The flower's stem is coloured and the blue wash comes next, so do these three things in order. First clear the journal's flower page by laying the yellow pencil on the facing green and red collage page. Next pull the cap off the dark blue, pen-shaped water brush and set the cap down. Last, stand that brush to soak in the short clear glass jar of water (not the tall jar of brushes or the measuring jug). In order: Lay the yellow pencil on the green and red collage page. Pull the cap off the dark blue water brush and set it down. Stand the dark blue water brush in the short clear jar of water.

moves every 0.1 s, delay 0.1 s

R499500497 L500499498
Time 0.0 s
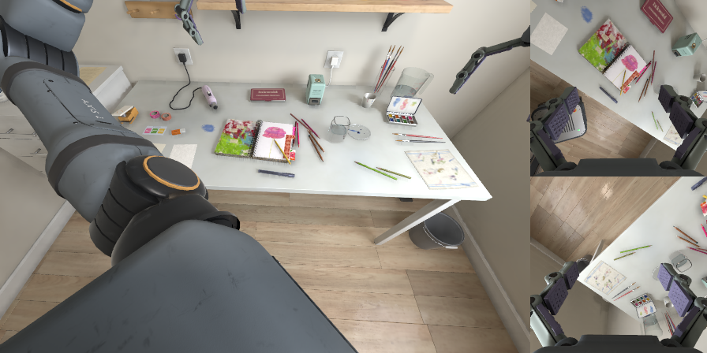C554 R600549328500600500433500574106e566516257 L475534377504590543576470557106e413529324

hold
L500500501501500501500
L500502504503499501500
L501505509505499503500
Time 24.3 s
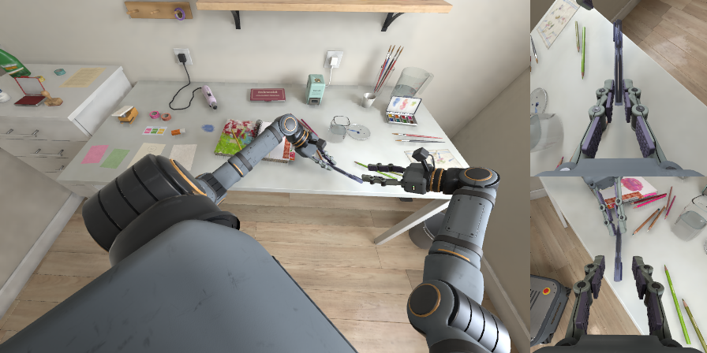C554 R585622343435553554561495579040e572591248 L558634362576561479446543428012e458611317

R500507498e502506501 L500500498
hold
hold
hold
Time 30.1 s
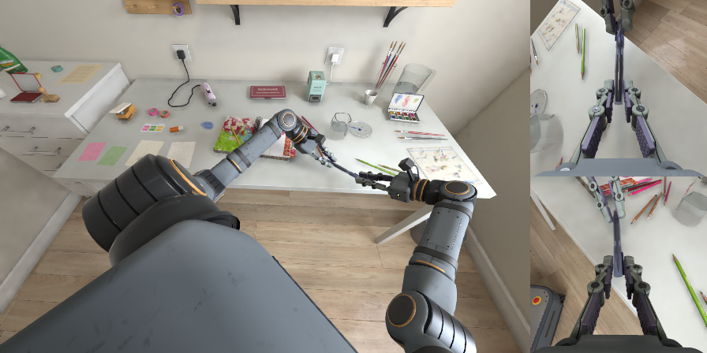C554 R582630343443552564572494569015e562602242 L558631363577560477445543428013e457609319

hold
hold
L495499503
hold
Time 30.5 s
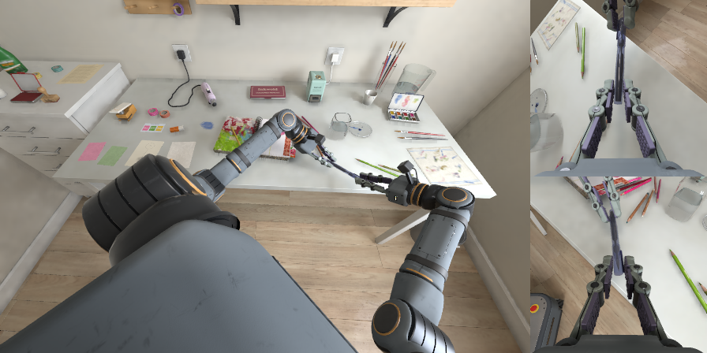C554 R582630342447551567576494565016e560604241 L557631363577560477445543428013e457609319

hold
R505499498499496499500
R504499502499490499500
R503499505498485498500
R502499506498485498515
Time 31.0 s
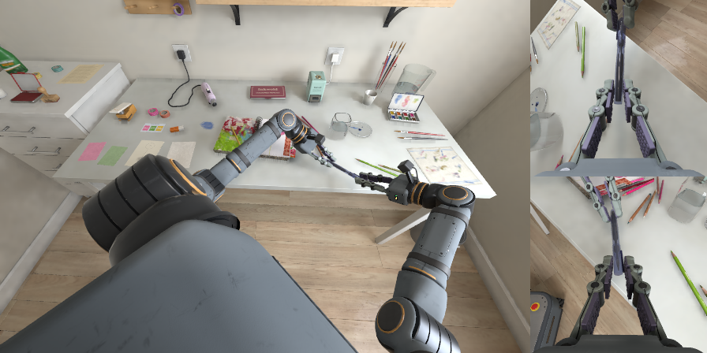C554 R582630343442551563571495570015e565599245 L557631364576561478445543428013e456609319

R501499503499489498513
hold
hold
hold
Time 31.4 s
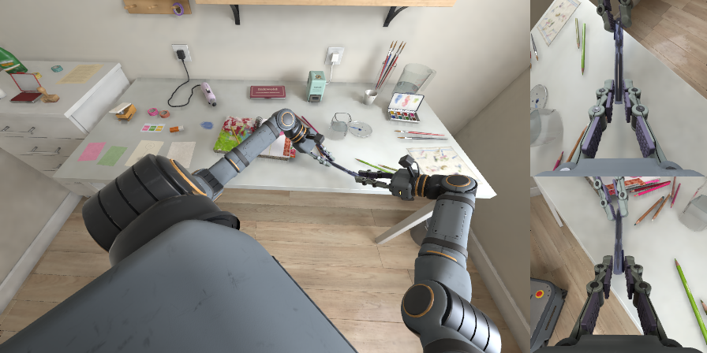C554 R582630345436553555562494578026e570592248 L556631364576561479446543428012e455609319

hold
hold
hold
R494498503
R488499507
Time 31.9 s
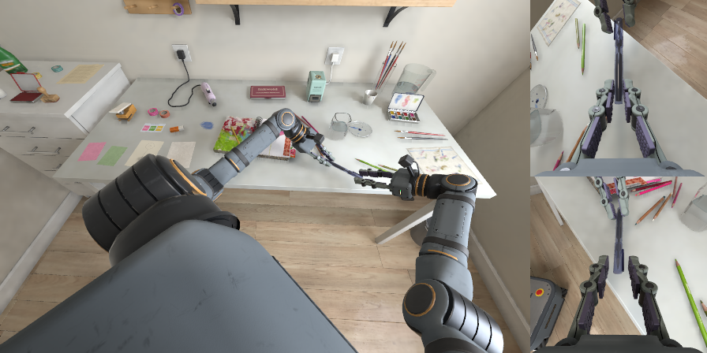C554 R582630345436553555562494578028e570592248 L556631364576561479446543428012e455609319

R485500510
R486500509
R491499506
hold
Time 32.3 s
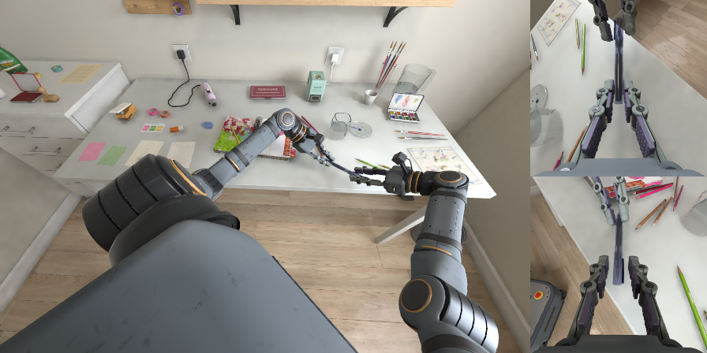C554 R578630348436553555562494578028e568591250 L556631364576561479446543428012e456609319

hold
R499499498500500500472
hold
hold
hold
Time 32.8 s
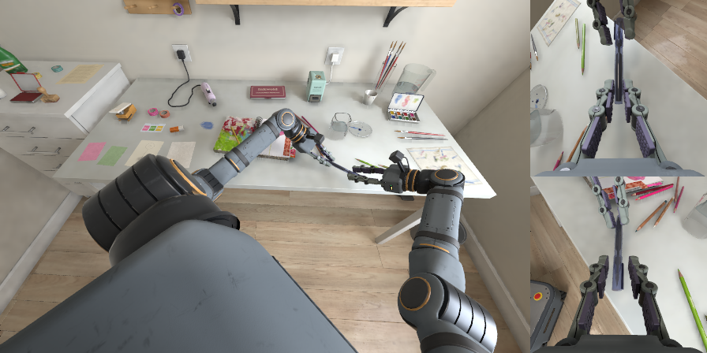C554 R577630349436553555562494578027e568591250 L556631364576561479446543428012e455609319

hold
hold
hold
hold
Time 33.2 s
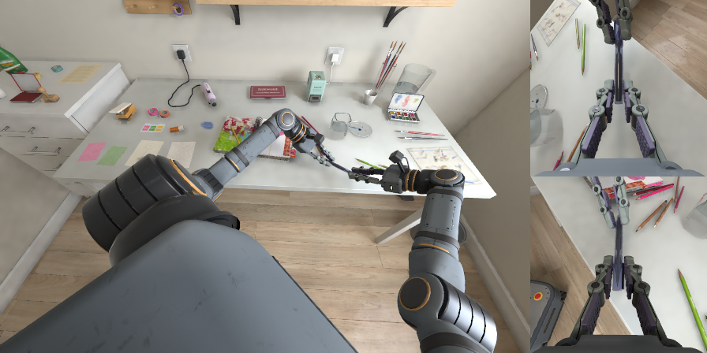C554 R577630349436553555562494578015e568591250 L556631364576561479446543428012e455609319

R501498497 L498499501
R503498495 L496499502
R505498494 L494499503
R507498492 L493500504
R508498492 L493500505
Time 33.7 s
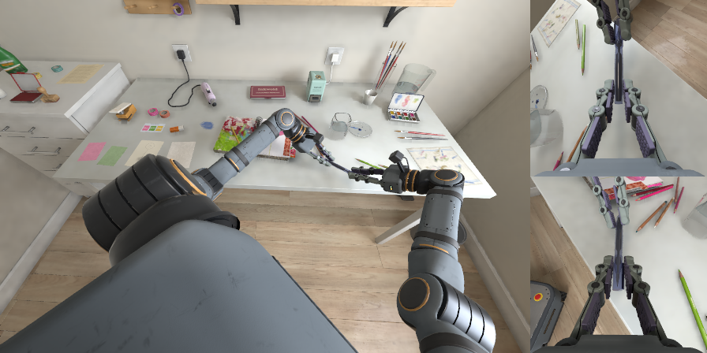C554 R577630349435553555562495578015e568591250 L556631364577560478446543428012e455609320

R509498491 L492500506
hold
hold
hold
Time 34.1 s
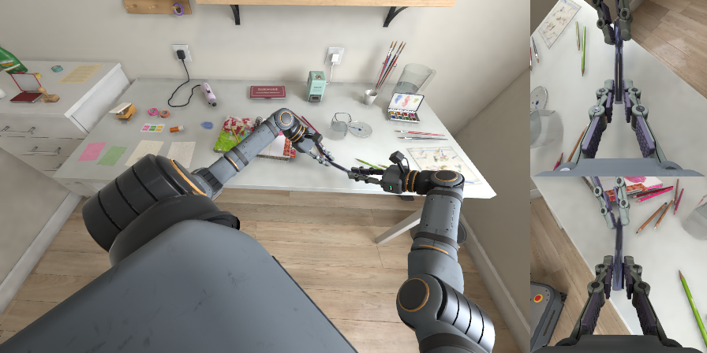C554 R577630349435552556562495578015e568591250 L556631364577559477445543428012e455608320

R511499491 L492500506
R512498490 L491501507
R513498490 L490501508
R513498489
L491500507502498503500
hold
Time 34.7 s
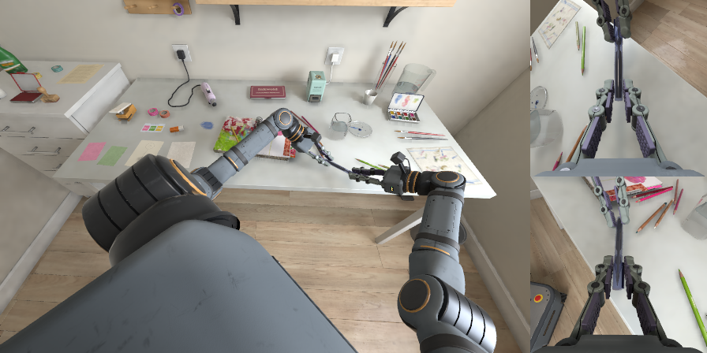C554 R578630348435552556562495578015e568592249 L555631365577559477445543428012e455608320

hold
hold
R510499492499503498500 L491500504502496503500
R510499491499505498500 L490500502502494503500
R509499491500506498500 L489500501501493502500
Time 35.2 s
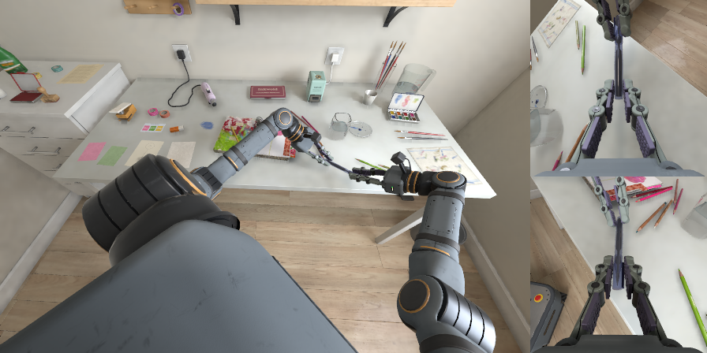C554 R578630348435552556563495577015e567593249 L555631365577560477446543427012e453608320

R510498491500507498500 L489500500501493502500
R510498492500508498500 L490500500501493502500
R511498493500508498500 L490501501501494503500
hold
